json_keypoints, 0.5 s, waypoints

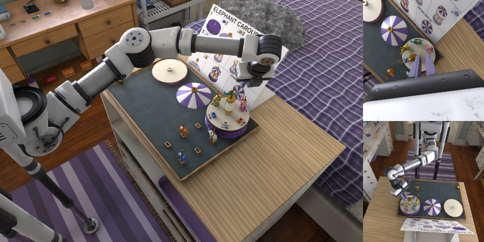R 902 -95 221, 17 35 -92, 90 -45 0, 12. Base. Camera 364 -550 858, 32 53 -79, 86 -51 0
{"arm": {"points": [881.2, -136.3, 332.1, 887.2, -87.5, 221.5, 916.0, -101.8, 221.4]}, "base": [0.0, 0.0, 0.000]}

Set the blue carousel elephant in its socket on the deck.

{"arm": {"points": [707.9, -147.2, 309.1, 728.8, -105.2, 196.9, 753.5, -136.7, 196.8]}, "base": [0.1, 0.2, 0.000]}
